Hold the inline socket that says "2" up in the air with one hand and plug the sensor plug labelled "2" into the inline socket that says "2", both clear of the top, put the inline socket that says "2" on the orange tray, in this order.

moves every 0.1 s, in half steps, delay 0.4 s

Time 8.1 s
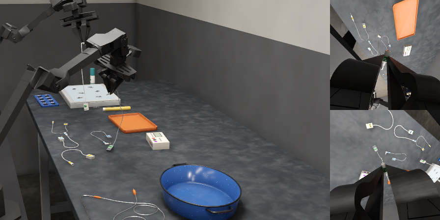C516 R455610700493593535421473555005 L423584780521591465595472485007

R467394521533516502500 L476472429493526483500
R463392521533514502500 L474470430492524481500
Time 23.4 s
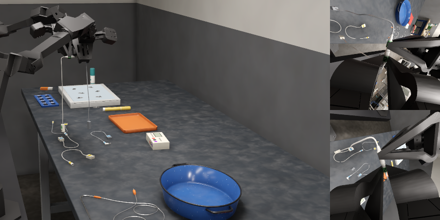C516 R425586720482565574478424562005 L419585713529562427523421443007

L494470509497498494500
hold
hold
R482448493509498496519
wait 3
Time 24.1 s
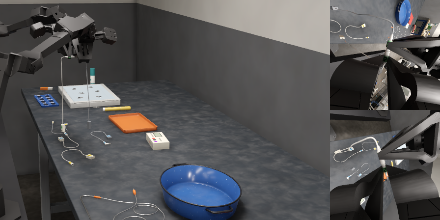C516 R425586720482565574478424561005 L419585714529561427523421443007

hold
hold
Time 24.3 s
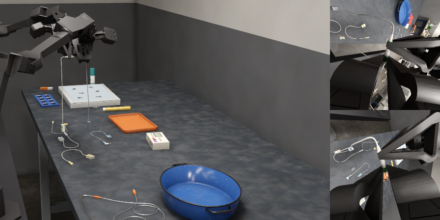C516 R424586720482565574478424561024 L419585714529562427523421443007

R488454492
R491450485
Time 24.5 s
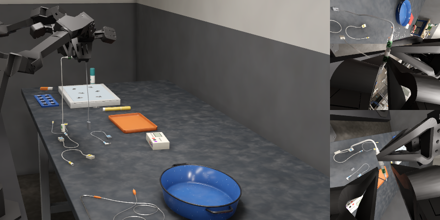C516 R424585720481565574477424561024 L419585714529562427523421443007

R491442477
R496430460 L496466511497496496500
